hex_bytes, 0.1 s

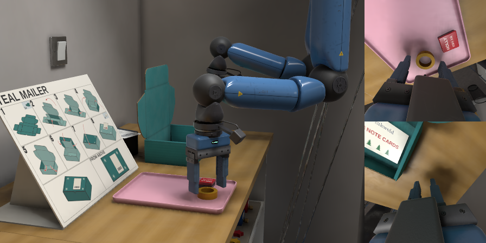R 92 294 1587, -17 98 5, -39 -12 91, 26. L 61 367 1048, 0 100 0, 83 0 55, 70. Camera 401, 0 20 98, 100 0 0

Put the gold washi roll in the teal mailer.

7FF800800800800800B9F7FD7F983B8097E7801882
